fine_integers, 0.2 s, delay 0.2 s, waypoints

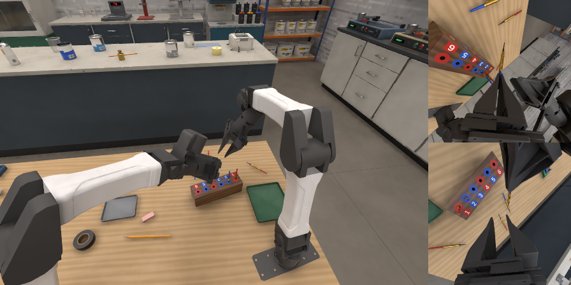R 394 -213 1008, 16 51 -84, 43 73 53, 26. L 373 -142 992, 35 -66 -66, 56 -42 71, 4. Camera -80 -26 1503, 72 -23 -66, -31 -95 0
39393,-21336,100781,7312,28991,8673,2646,37308,-14193,99212,21200,8845,887,397

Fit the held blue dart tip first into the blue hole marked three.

36492,-24783,101942,7006,28492,7449,2647,37006,-14661,99805,19841,11601,-404,0
